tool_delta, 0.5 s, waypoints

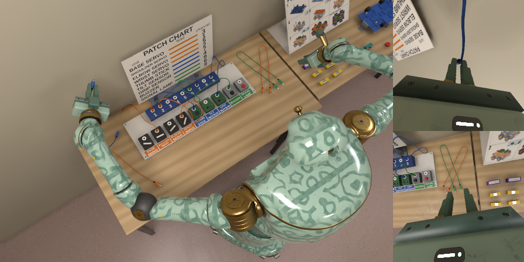R 476 1162 771, -30 87 39, 79 0 61, 26. L -351 985 532, -14 25 96, -88 -48 -1, 11. Base. Camera 1412, 1 93 36, 100 -1 0

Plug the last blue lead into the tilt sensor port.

R500500500500500501500 L397531437499489523489 B500500500
